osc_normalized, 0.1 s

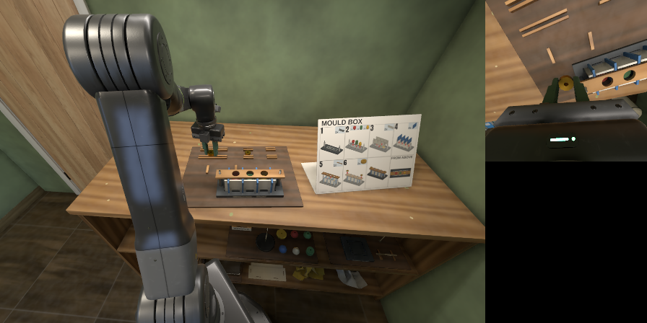R 464 -285 1002, 0 -1 -100, -74 -67 0, 28. Base. Head -34 42. Camera -100 -49 1489, 61 -42 -67, -57 -82 0

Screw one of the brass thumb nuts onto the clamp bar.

[-0.125, 0.027, -0.008, -0.002, -0.004, -0.020, 1.00, 0.000, 0.000, 0.000, 0.000, 0.000]
